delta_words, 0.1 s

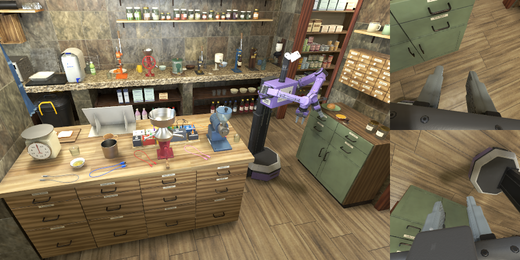R 938 957 1691, 9 99 11, -78 0 63, 38. L 1203 960 1835, 59 79 -18, -30 1 -95, 38. Base. Camera 1128, 1 53 85, 100 -1 0

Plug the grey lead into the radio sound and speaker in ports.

R left 1 up 1 away 1 tipaway 0 L left 1 up 1 away 1 tipaway 0 B528499478
